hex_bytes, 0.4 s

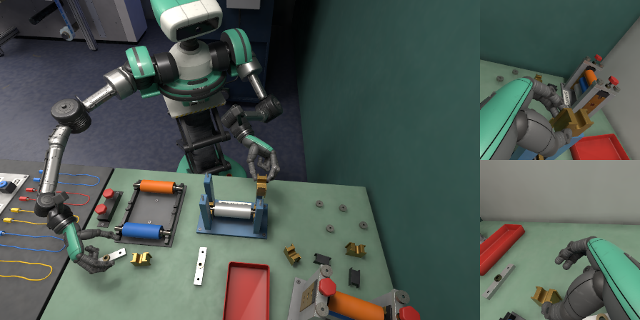R -365 733 244, 80 60 6, 8 0 -100, 59, tips 15 9 124, 24 84 126, 6 84 125, -10 40 66, -21 39 59. L 72 604 417, -8 41 -91, -100 -1 8, 21, tips 15 -30 123, 23 -66 125, 7 -66 124, -10 -42 56, -22 -41 51. Base. Camera 849, 1 78 62, 100 -1 0

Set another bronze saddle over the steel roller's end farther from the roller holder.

8008008008008008006148008008008008008008008008008008008008008008007887FE8307E581D807EE9800800800800800800800800800800800800800800800800800800
